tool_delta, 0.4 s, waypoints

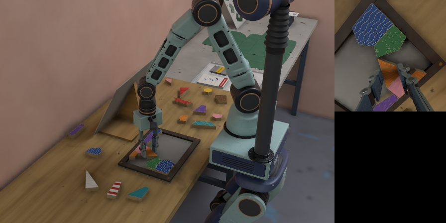R -80 1048 1367, 0 100 0, -85 0 -52, 35. Base. Camera 1086, 0 54 84, 100 1 0

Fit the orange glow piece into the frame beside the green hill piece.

R500500500500500499510 B500500500
